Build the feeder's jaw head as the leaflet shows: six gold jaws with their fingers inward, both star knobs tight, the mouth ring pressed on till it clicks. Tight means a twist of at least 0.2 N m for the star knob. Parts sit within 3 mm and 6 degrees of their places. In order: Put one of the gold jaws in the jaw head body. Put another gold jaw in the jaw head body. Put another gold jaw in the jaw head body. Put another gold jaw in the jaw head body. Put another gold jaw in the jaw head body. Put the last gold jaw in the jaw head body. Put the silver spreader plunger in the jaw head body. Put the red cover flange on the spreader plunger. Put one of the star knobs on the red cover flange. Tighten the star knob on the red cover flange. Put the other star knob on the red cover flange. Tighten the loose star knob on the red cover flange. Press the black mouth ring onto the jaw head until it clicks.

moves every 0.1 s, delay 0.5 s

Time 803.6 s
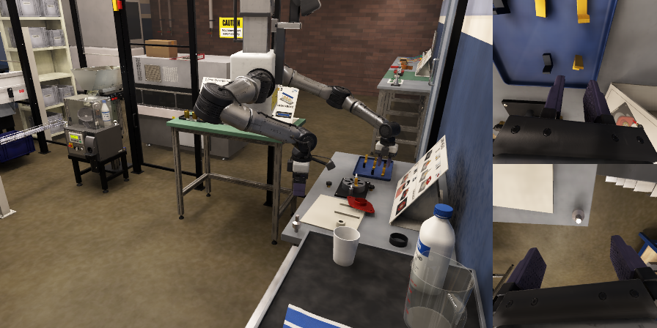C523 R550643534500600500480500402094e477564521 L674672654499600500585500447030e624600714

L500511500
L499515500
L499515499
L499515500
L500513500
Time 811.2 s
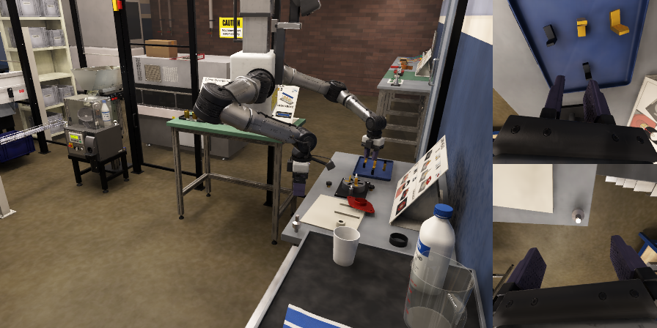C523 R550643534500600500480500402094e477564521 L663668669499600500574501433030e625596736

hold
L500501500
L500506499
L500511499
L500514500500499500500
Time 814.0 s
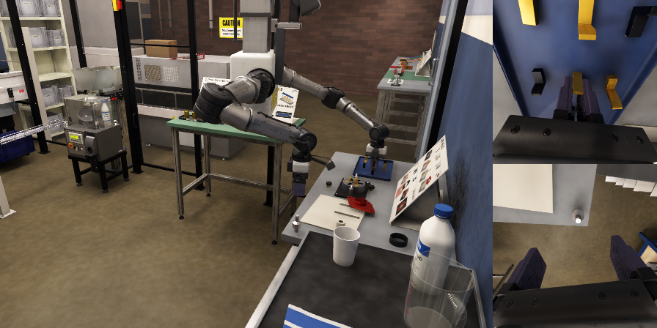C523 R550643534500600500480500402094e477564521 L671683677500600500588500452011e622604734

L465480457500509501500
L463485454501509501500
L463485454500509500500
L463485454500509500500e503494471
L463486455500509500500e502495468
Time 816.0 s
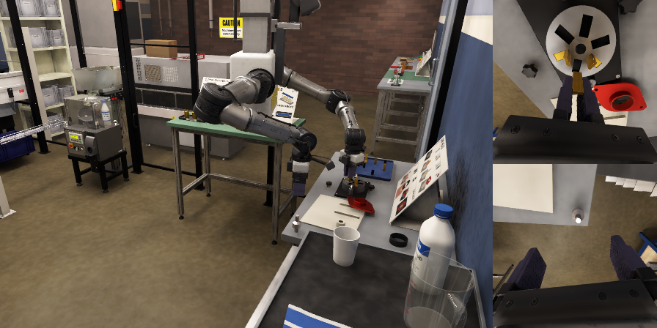C523 R550643534500600500480500402094e477564521 L619668613500600501557501418011e619601692

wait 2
L501502500
L501504500
L500505500
L500505500
L500505500
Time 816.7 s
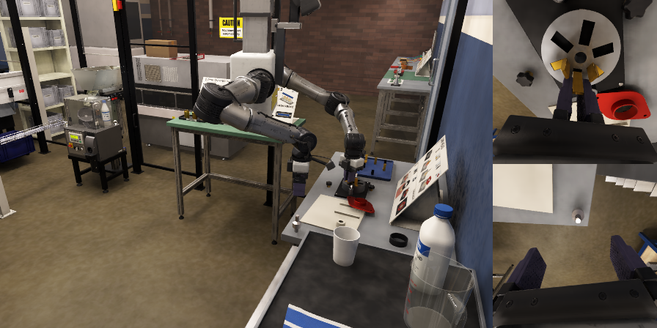C523 R550643534500600500480500402094e477564521 L620672613500600500557500418011e618603692

L500505500
L500505500
L500504500
hold
hold
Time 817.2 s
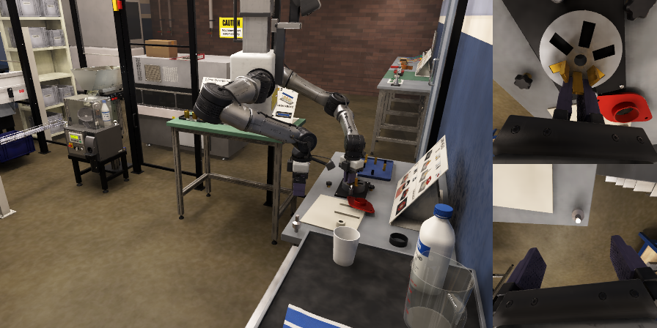C523 R550643534500600500480500402094e477564521 L620674613500600500557500418011e617604692

L500500500500500500519
hold
hold
hold
hold
hold
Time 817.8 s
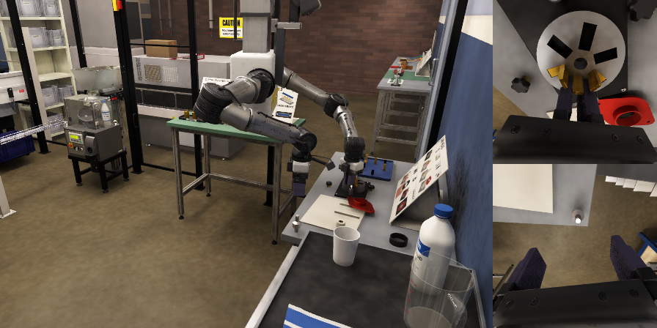C523 R550643534500600500480500402094e477564521 L620676613500600500557500418011e616606691

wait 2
L498487499
L499472500
L507460507500497500500
L518460518500493500500
L531474531500489500500e516481532
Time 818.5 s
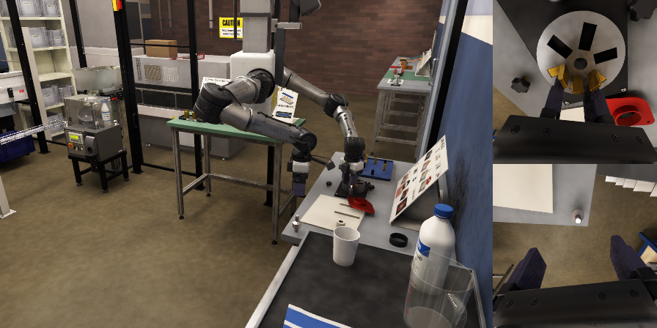C523 R550643534500600500480500402094e477564521 L620676613500600500557500418030e616606691

L541493541500487500500
L545504545500486500500
L546506545500486500500
L546507545500486500500
L546506545500486500500
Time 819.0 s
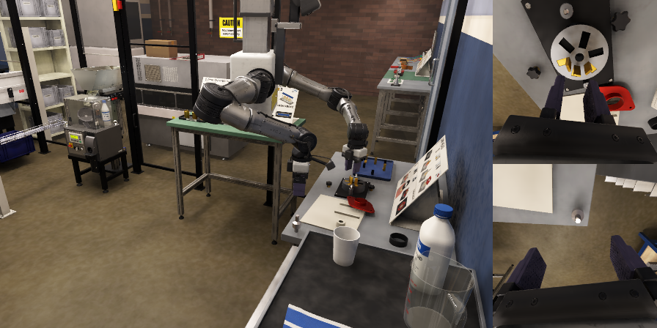C523 R550643534500600500480500402094e477564521 L624660618500600500562500422030e621598696

L545506544500487500500e502497526
L545506544500487500500
L546506544500486500500
L545507544500486500500
L544509543500486500500
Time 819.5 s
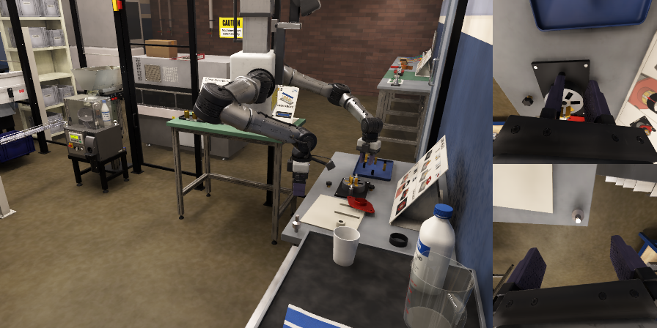C523 R550643534500600500480500402094e477564521 L648662641500600500580500440030e626596716

L542512541500487500500
L530518529500491499500
L517522516501495499500
L505516505
L501506501
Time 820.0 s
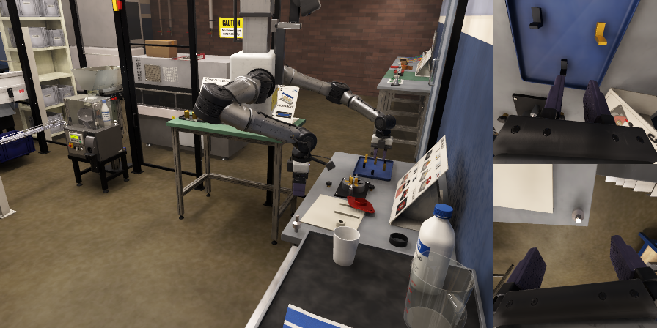C523 R550643534500600500480500402094e477564521 L672665664499600499592500462030e626596727

hold
hold
L500506499
L500511499
L500515500500501500500
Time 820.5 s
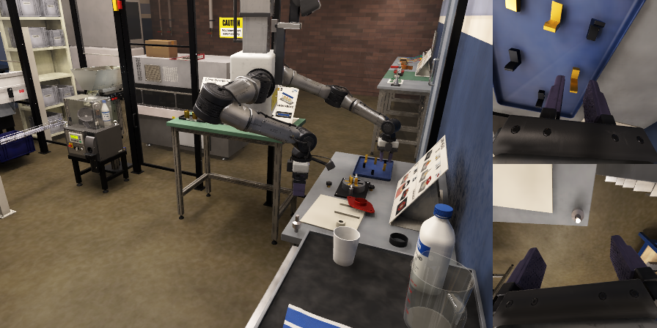C523 R550643534500600500480500402094e477564521 L683674675500600500596500473030e624601725

L500516500
L500515500500501500500
L500513500
L500508501
L500503500
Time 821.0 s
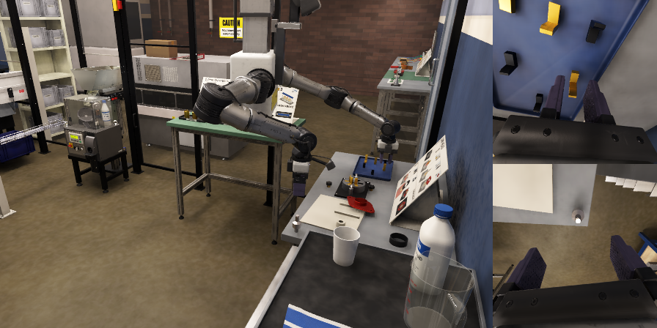C523 R550643534500600500480500402094e477564521 L684676675500600500596500473030e624602724

hold
hold
L500500500500501500470
hold
hold
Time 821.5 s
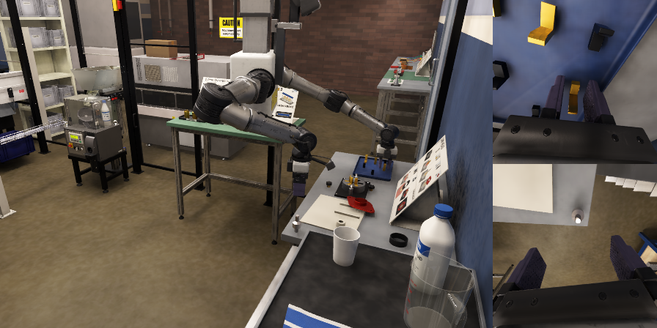C523 R550643534500600500480500402094e477564521 L684683676500600500596500472030e622606720

hold
hold
hold
hold
hold
L499487499e504490509
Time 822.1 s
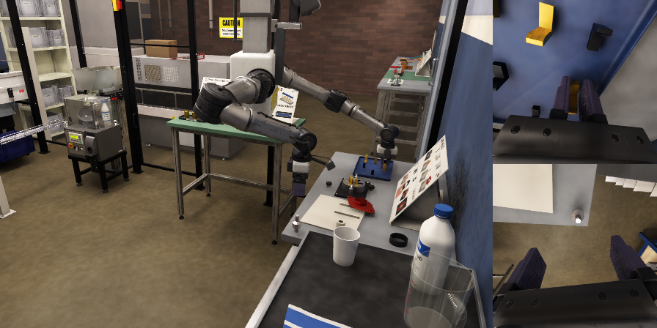C523 R550643534500600500480500402094e477564521 L684683676500600500596500471012e622606720

L496474497500499500500e507483517
L486465489500497500500e507480522
L473467479499494500500e506483520
L460476469499493500500
L454487464500492501500
L452492462500491501500
L452493461500491501500
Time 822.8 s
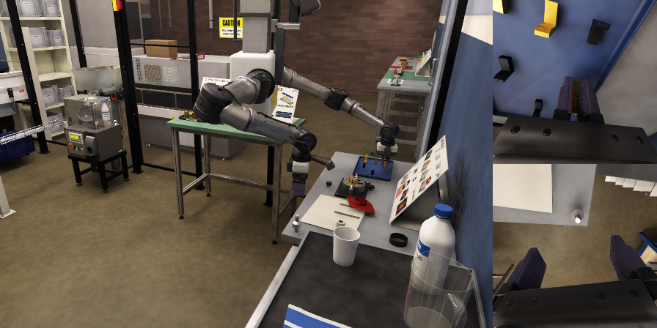C523 R550643534500600500480500402094e477564521 L683678675500600500596500471011e624602724

L451493461500491501500
L452493462500491500500e500502482
L452493462500491500500e500501478
L454495463500491501500
L455502462500492501500
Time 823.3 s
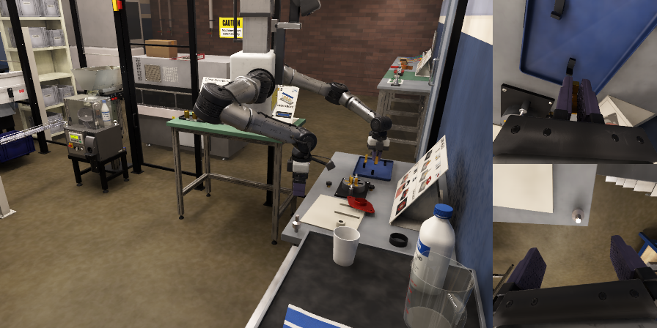C523 R550643534500600500480500402094e477564521 L663666660501600500599499484011e625598729

L461511464500493500500
L475520473500495500500
L490524484
L498518494
L500508498
